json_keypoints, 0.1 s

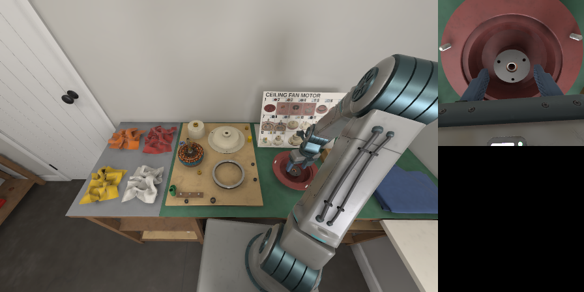R 448 -163 63, 0 0 -100, 29 -96 0, 70. Base. Camera 0 158 717, 64 7 -77, 10 -99 0
{"arm": {"points": [448.7, -163.1, 183.1, 435.6, -120.0, 63.0, 461.4, -206.7, 63.2]}, "base": [0.0, 0.0, 0.000]}

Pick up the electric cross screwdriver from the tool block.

{"arm": {"points": [447.7, -163.2, 225.0, 435.0, -120.0, 105.0, 460.1, -206.9, 105.1]}}
